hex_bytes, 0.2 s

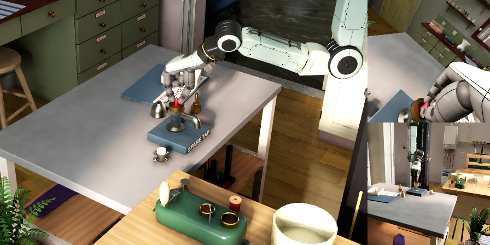R 22 896 1592, -5 100 2, -91 -6 40, 0, tips 19 45 148, 22 70 150, 8 54 76, -13 52 67. Base. Camera 1029, 2 52 85, 100 -5 0

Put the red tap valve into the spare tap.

7FF8017CD8018017E3FFF7FC7D38047F982A802800800800800800800800800800
